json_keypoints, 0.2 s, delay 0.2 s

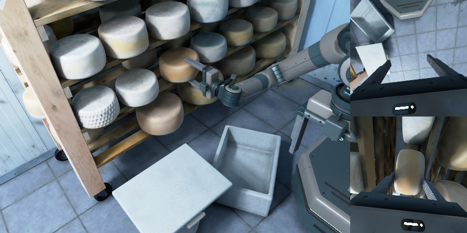R 344 -772 575, 0 -100 0, 0 0 -100, 90. L 550 -68 754, 0 0 -100, 0 100 0, 128. Camera 1007 44 1271, -42 -60 -68, -78 62 -7
{"right": {"points": [343.8, -652.3, 575.0, 344.2, -772.4, 629.9, 344.4, -772.2, 519.6]}, "left": {"points": [549.9, -68.5, 874.2, 549.5, 5.8, 754.4, 549.6, -142.2, 754.0]}}

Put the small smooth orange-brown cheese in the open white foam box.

{"right": {"points": [343.5, -625.0, 577.6, 344.4, -745.2, 627.3, 344.5, -744.9, 527.1]}, "left": {"points": [549.3, -68.1, 874.2, 549.1, 5.9, 754.3, 549.2, -142.1, 754.2]}}
